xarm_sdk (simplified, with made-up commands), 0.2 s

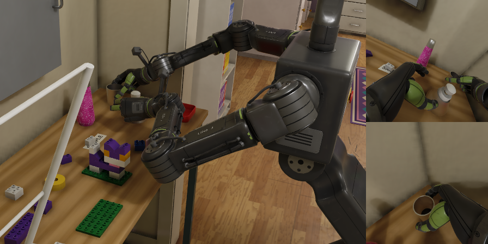R 717 -212 53, 57 42 -71, 59 -81 -1, 79, tips 15 0 124, 23 94 125, 6 93 125, -10 40 66, -22 39 59. L 588 -82 78, 48 -73 -50, -84 -55 0, 77, tips 15 -1 124, 24 -93 125, 6 -93 125, -10 -41 64, -22 -40 57. Base. Camera -83 1178 771, 32 -83 -46, -92 -39 7
right.set_servo_cartesian([717.1, -211.7, 52.6, -179.3, -44.7, 35.5])
right.set_gripper_position(696)
right.move_thumb(15.0, 0.0, 124.2)
right.move_index(23.3, 93.8, 125.1)
right.move_middle(6.4, 93.4, 125.1)
right.move_ring(-10.0, 39.9, 66.2)
right.move_little(-21.6, 39.5, 59.2)
left.set_servo_cartesian([588.3, -82.0, 78.4, -179.5, -60.3, -57.3])
left.set_gripper_position(683)
left.move_thumb(15.2, -0.6, 123.9)
left.move_index(23.6, -92.7, 125.0)
left.move_middle(6.1, -92.8, 124.9)
left.move_ring(-9.8, -40.8, 64.1)
left.move_little(-21.8, -39.9, 56.9)
base.move(0.0, 0.0, 0.0)

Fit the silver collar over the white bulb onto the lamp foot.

right.set_servo_cartesian([718.0, -210.8, 52.2, -179.3, -44.7, 35.4])
right.set_gripper_position(695)
right.move_thumb(14.7, 0.0, 124.2)
right.move_index(23.3, 93.6, 125.1)
right.move_ring(-10.0, 39.8, 66.1)
right.move_little(-21.1, 39.5, 59.1)
left.set_servo_cartesian([604.0, -39.3, 104.7, -179.7, -58.2, -56.2])
left.move_thumb(14.9, 0.1, 124.2)
left.move_index(23.5, -92.7, 124.9)
left.move_middle(6.1, -92.5, 124.9)
left.move_ring(-9.8, -40.5, 65.6)
left.move_little(-21.5, -39.5, 58.5)
base.move(0.0, -0.1, 0.0)
